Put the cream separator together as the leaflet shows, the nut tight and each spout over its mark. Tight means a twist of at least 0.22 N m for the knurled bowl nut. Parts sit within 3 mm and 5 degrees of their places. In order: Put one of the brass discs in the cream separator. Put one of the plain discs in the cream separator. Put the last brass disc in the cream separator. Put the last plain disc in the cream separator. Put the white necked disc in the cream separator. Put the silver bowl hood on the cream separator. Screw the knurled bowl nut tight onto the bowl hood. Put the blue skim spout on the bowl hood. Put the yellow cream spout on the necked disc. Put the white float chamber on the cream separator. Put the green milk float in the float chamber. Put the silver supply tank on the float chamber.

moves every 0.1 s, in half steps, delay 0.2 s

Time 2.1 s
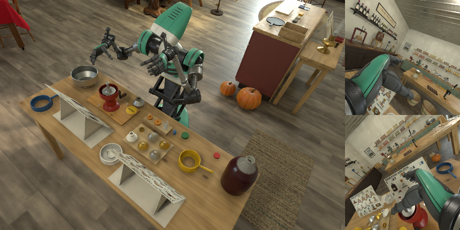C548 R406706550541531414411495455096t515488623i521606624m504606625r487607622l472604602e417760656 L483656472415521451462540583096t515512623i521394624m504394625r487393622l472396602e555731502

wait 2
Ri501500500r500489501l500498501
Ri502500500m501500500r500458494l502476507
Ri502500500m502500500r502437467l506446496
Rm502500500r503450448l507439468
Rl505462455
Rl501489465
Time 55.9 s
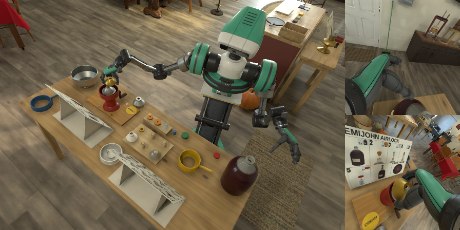C548 R422725517500600500400500501060t514507625i524583625m506580625r490541562l479540556e500728558 L655709384461559429412500548096t515512623i521394624m504394625r487393622l472396602e670751476

R478528552501504502500
R490520527501504502500
hold
hold
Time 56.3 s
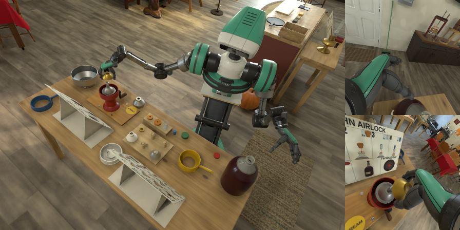C548 R415730534500600500400500506060t514507625i524583625m506580625r490541562l479540556e503730561 L655709384461559429412500548096t515512623i521394624m504394625r487393622l472396602e670751476

hold
hold
Rt501503500
hold
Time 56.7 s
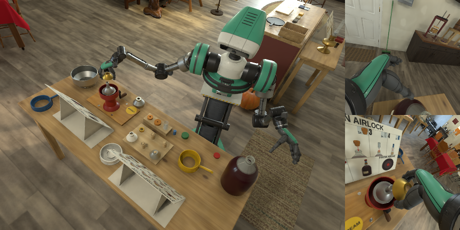C548 R415730534500600500400500506060t514507625i524583625m506580625r490541562l479540556e503730561 L655709384461559429412500548096t515512623i521394624m504394625r487393622l472396602e670751476

hold
R501506487510500500500
R500514476518500502500
R499526467524500503500
R499532467524502503500
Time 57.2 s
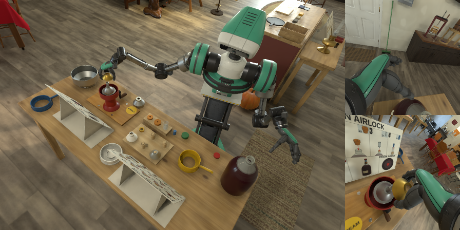C548 R415731533499600504400499507060t515507625i524583625m506580625r490541562l479540556e503730561 L655709384461559429412500548096t515512623i521394624m504394625r487393622l472396602e670751476

R501540477518502502500
R500542490508500501500
R499534498
R498518504
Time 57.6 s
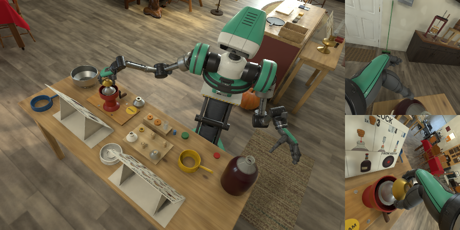C548 R415738528498598519400497507060t515507625i524584625m506580625r490541562l479540556e502729561 L655709384461559429412500548096t515512623i521394624m504394625r487393622l472396602e670751476

R496506505
R496504505
R498506504
R500506503499500498500
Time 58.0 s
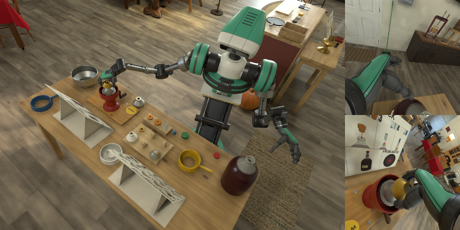C548 R414742528498598519400497507060t515507625i524584625m506580625r490541562l479540556e503730562 L655709384461559429412500548096t515512623i521394624m504394625r487393622l472396602e670751476

R500506500492500496500
R500504497487500492500
R502504499
hold
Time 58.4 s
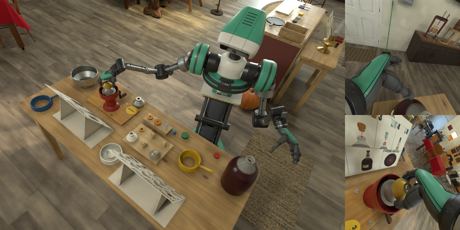C548 R414743528500599515400499507060t515507625i524584625m506580625r490541562l479540556e504731561 L655709384461559429412500548096t515512623i521394624m504394625r487393622l472396602e670751476

hold
hold
R500502500498500497500
R500504500495500496500
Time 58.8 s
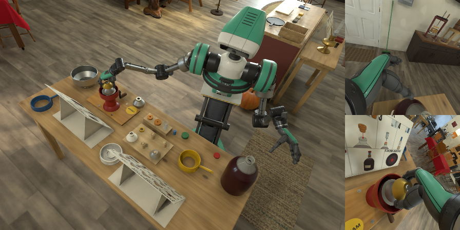C548 R414744528502599513400501507060t515507625i524584625m506580625r490541562l479540556e504731561 L655709384461559429412500548096t515512623i521394624m504394625r487393622l472396602e670751476

R500504500495500496500
R502506499495500496500
R502506499495500496500
R502506499495500496500
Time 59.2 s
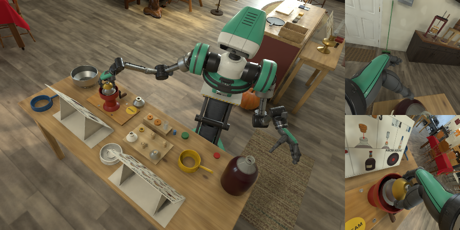C548 R414745528505599509400504507060t515507625i524584625m506580625r490541562l479540556e503731560 L655709384461559429412500548096t515512623i521394624m504394625r487393622l472396602e670751476

R500504500495500496500
R500504500493500497500
R500506500494500502500
R501506502495500506500
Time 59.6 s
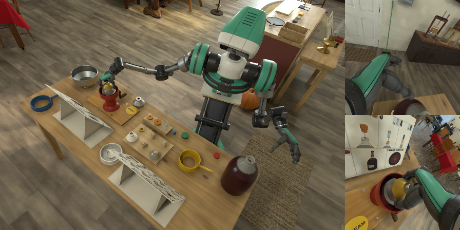C548 R414746528507600506400507506060t515507625i524584625m506580625r490541562l479540556e504731560 L655709384461559429412500548096t515512623i521394624m504394625r487393622l472396602e670751476

R501506502494500509500
R501508502494500509500t500502500
R500504500497500507500t500501500i500499500
Rt500499500i500501500
